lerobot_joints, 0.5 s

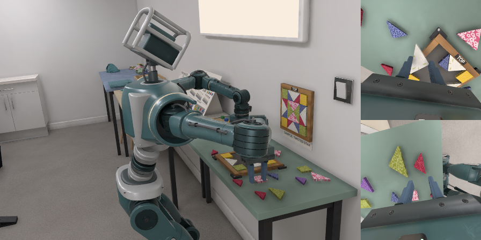R joints 98 71 -109 133 -96 80 -30, 323 -263 54, 0 1 -100, -100 -3 0, 38. L joints 93 29 -100 102 91 -81 100, 434 82 65, 0 0 -100, 45 -90 0, 41. Torso joints 383. Base. Camera -208 -1240 628, 25 92 -29, 96 -28 -8
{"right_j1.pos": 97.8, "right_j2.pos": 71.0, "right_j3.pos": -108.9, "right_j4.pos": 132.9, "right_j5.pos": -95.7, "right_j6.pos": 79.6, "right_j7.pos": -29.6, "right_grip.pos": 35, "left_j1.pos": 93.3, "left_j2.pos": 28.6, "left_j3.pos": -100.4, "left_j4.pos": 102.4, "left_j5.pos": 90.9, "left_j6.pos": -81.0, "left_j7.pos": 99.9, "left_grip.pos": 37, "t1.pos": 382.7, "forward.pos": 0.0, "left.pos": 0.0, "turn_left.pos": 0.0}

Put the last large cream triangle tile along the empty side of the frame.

{"right_j1.pos": 96.4, "right_j2.pos": 77.1, "right_j3.pos": -110.5, "right_j4.pos": 131.6, "right_j5.pos": -98.4, "right_j6.pos": 78.4, "right_j7.pos": -36.9, "right_grip.pos": 35, "left_j1.pos": 92.3, "left_j2.pos": 22.9, "left_j3.pos": -102.2, "left_j4.pos": 104.9, "left_j5.pos": 89.0, "left_j6.pos": -78.9, "left_j7.pos": 82.0, "left_grip.pos": 28, "t1.pos": 381.4, "forward.pos": -0.1, "left.pos": 0.0, "turn_left.pos": 0.0}
